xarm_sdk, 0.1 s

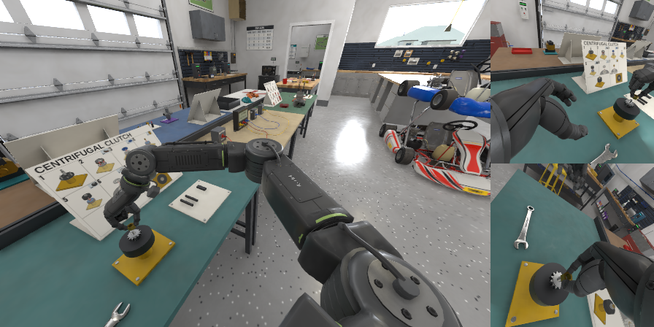R 548 -7 150, 0 -1 -100, 15 99 -1, 5, tips 13 26 104, 14 50 105, 5 37 57, -8 33 51, -17 32 46. L 432 232 202, 19 -72 -67, -97 -26 0, 46, tips 13 -10 105, 20 -68 105, 5 -69 106, -8 -33 55, -18 -33 50. Base. Camera 120 -57 541, 63 -56 -54, -66 -75 0
right.set_servo_cartesian([547.9, -7.0, 149.6, -179.5, 0.3, 171.2])
right.set_gripper_position(53)
right.move_thumb(13.0, 25.7, 104.2)
right.move_index(13.9, 49.7, 105.4)
right.move_middle(5.5, 37.0, 56.9)
right.move_ring(-8.0, 33.3, 51.2)
right.move_little(-16.8, 31.7, 46.0)
left.set_servo_cartesian([432.4, 231.8, 201.7, 179.9, -48.0, -74.9])
left.set_gripper_position(484)
left.move_thumb(12.8, -10.1, 104.7)
left.move_index(20.0, -68.4, 105.5)
left.move_middle(4.9, -68.7, 105.8)
left.move_ring(-7.9, -33.4, 55.4)
left.move_little(-17.6, -32.9, 50.1)
base.move(0.0, 0.0, 0.0)

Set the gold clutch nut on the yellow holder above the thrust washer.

right.set_servo_cartesian([547.5, -3.7, 147.7, -180.2, 0.1, 172.1])
right.set_gripper_position(0)
right.move_thumb(14.9, 42.5, 98.7)
right.move_index(16.2, 32.9, 98.7)
right.move_middle(5.4, 37.0, 56.7)
right.move_ring(-8.2, 33.6, 51.6)
right.move_little(-16.3, 31.6, 45.9)
left.set_servo_cartesian([432.4, 231.5, 202.0, 180.0, -48.0, -74.9])
left.set_gripper_position(483)
left.move_thumb(12.5, -9.9, 104.7)
left.move_index(20.0, -68.6, 105.5)
left.move_middle(4.9, -68.8, 105.8)
left.move_ring(-7.9, -33.4, 54.7)
left.move_little(-17.3, -32.5, 49.7)
